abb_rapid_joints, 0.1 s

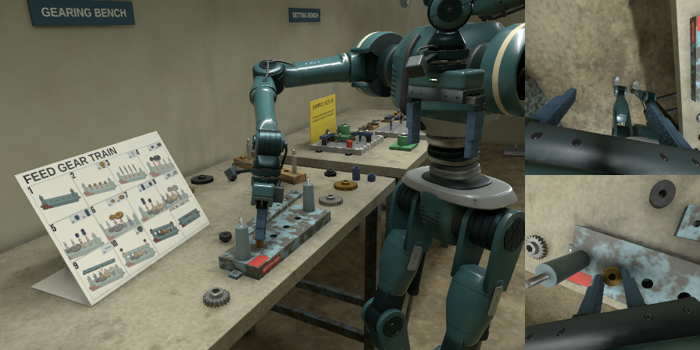R joints 89 23 -113 88 -101 56 -78, 518 -67 62, 21 10 -97, -49 -85 -20, 29. L joints -14 129 26 129 -55 73 -132, 324 261 307, 0 0 -100, 0 -100 0, 110. Torso joints 485. Base. Camera 892 765 492, -40 -86 -30, -90 44 -6
T_ROB_R: MoveAbsJ [88.7,22.5,-113.2,87.9,-100.7,56.1,-78.4], vmax, fine, tool0;
T_ROB_R: g_MoveTo 28.9;
T_ROB_L: MoveAbsJ [-14.0,128.9,26.5,128.9,-55.0,73.2,-132.4], vmax, fine, tool0;
T_ROB_L: g_MoveTo 110.0;
Set_torso [484.7];
Set_base [0.0,0.0,0.0];

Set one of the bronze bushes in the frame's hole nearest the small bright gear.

T_ROB_R: MoveAbsJ [88.7,21.9,-113.3,87.3,-100.1,57.1,-78.7], vmax, fine, tool0;
T_ROB_R: g_MoveTo 0.0;
Set_base [0.2,0.1,0.0];
